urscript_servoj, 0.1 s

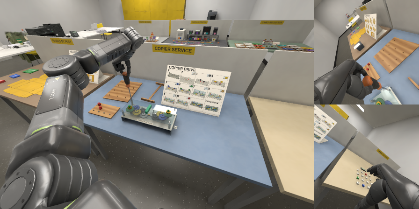R joints -31 63 46 131 58 -53 22, 406 -412 223, 42 2 -91, 91 4 42, 96, tips 15 -12 123, 21 106 124, 4 106 125, -13 107 122, -28 104 102. L joints 114 61 -103 66 60 -108 97, 480 601 291, 0 0 -100, 20 -98 0, 12, tips 15 -26 124, 16 -61 125, 7 -45 62, -11 -43 56, -22 -42 51. Torso joints 289. Base. Head 37 38. Camera 81 52 590, 60 47 -64, 60 -80 -3
servoj([-0.5372, 1.1045, 0.8043, 2.2917, 1.0089, -0.9234, 0.3897]) # right
rq_move(0) # right
set_thumb([0.015, -0.012, 0.123]) # right
set_index([0.021, 0.106, 0.124]) # right
set_middle([0.004, 0.106, 0.125]) # right
set_ring([-0.013, 0.107, 0.122]) # right
set_little([-0.028, 0.104, 0.102]) # right
servoj([1.9971, 1.0627, -1.7952, 1.1505, 1.0456, -1.8789, 1.6924]) # left
rq_move(224) # left
set_thumb([0.015, -0.026, 0.124]) # left
set_index([0.016, -0.061, 0.125]) # left
set_middle([0.007, -0.045, 0.062]) # left
set_ring([-0.011, -0.043, 0.056]) # left
set_little([-0.022, -0.042, 0.051]) # left
set_torso([0.289])
set_base([0.000, 0.000, 0.0000])
set_head([0.6450, 0.6621])

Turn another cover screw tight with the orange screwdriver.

servoj([-0.5398, 1.1002, 0.7974, 2.2927, 1.0018, -0.9188, 0.3896]) # right
servoj([1.9944, 1.0820, -1.8010, 1.1826, 1.0462, -1.8521, 1.6734]) # left
rq_move(255) # left
set_thumb([0.016, -0.036, 0.122]) # left
set_index([0.017, -0.051, 0.122]) # left
set_ring([-0.011, -0.043, 0.055]) # left
set_torso([0.292])
set_base([0.000, 0.000, -0.0002])
